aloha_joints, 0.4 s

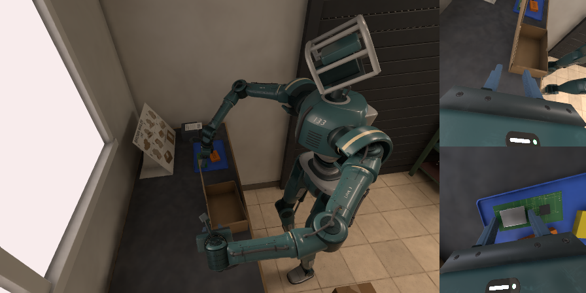R joints 86 47 -118 82 77 -47 51, 550 -316 33, 28 -2 -96, -11 -99 -1, 63. L joints 78 41 -82 50 133 -81 -89, 586 229 200, -2 -76 -65, -100 3 0, 44. Torso joints 499. Base. Camera 610 671 944, -13 -76 -64, -97 22 -6
[1.368, 0.708, -1.436, 0.873, 2.322, -1.410, -1.561, 0.40, 1.498, 0.824, -2.061, 1.439, 1.347, -0.822, 0.882, 0.57, 0.499, 0.000, 0.000, 0.000]

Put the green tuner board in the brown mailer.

[1.368, 0.708, -1.436, 0.873, 2.322, -1.410, -1.561, 0.40, 1.498, 0.824, -2.061, 1.439, 1.348, -0.822, 0.881, 0.50, 0.499, 0.000, 0.000, 0.000]
